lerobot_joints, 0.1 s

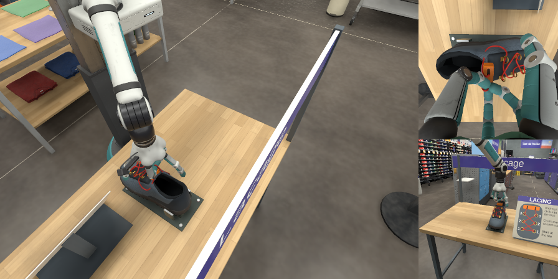R joints 27 59 71 0 50 -162, 645 -303 192, 0 0 -100, -70 71 0, 0, tips 0 -7 133, 89 -29 145, 5 6 132, -5 7 133, -89 -29 145. Torso joints 859. Base. Camera 1028 -482 849, -39 46 -80, 76 65 0
{"j1.pos": 27.4, "j2.pos": 59.1, "j3.pos": 71.0, "j4.pos": -0.1, "j5.pos": 50.0, "j6.pos": -161.9, "grip.pos": 0, "thumb_x.pos": 0.0, "thumb_y.pos": -7.4, "thumb_z.pos": 132.5, "index_x.pos": 89.2, "index_y.pos": -28.7, "index_z.pos": 144.9, "middle_x.pos": 5.2, "middle_y.pos": 6.4, "middle_z.pos": 132.3, "ring_x.pos": -5.1, "ring_y.pos": 7.5, "ring_z.pos": 132.9, "little_x.pos": -89.0, "little_y.pos": -28.8, "little_z.pos": 144.8, "t1.pos": 858.9, "forward.pos": 0.0, "left.pos": 0.0, "turn_left.pos": 0.0}

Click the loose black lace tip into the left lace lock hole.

{"j1.pos": 27.3, "j2.pos": 59.6, "j3.pos": 70.8, "j4.pos": -0.1, "j5.pos": 49.8, "j6.pos": -161.9, "grip.pos": 0, "thumb_x.pos": 0.0, "thumb_y.pos": 5.3, "thumb_z.pos": 121.8, "index_x.pos": 89.2, "index_y.pos": -28.6, "index_z.pos": 144.9, "middle_x.pos": -1.8, "middle_y.pos": -2.1, "middle_z.pos": 124.0, "ring_x.pos": 2.2, "ring_y.pos": -3.0, "ring_z.pos": 123.7, "little_x.pos": -89.8, "little_y.pos": -29.2, "little_z.pos": 144.9, "t1.pos": 858.5, "forward.pos": 0.0, "left.pos": -0.1, "turn_left.pos": 0.0}
